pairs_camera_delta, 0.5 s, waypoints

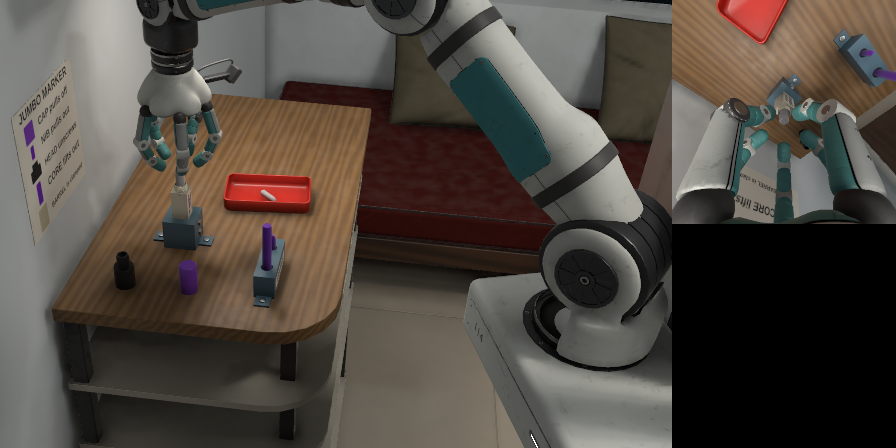R -242 -103 1286, -5 82 57, -33 52 -79, 42, tips 0 -29 147, 28 -9 146, 17 24 146, -17 23 147, -27 -9 147. Camera 813, 5 -82 -57

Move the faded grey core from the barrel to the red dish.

position x=-1 y=+26 z=+18 rotation rx=+0.0 ry=-0.4 rz=-0.3 grip=-11 thumb thumb_x=+0 thumb_y=+5 thumb_z=+0 index index_x=-5 index_y=+2 index_z=+0 middle middle_x=-3 middle_y=-4 middle_z=+0 ring ring_x=+3 ring_y=-4 ring_z=+0 little little_x=+6 little_y=+2 little_z=+0
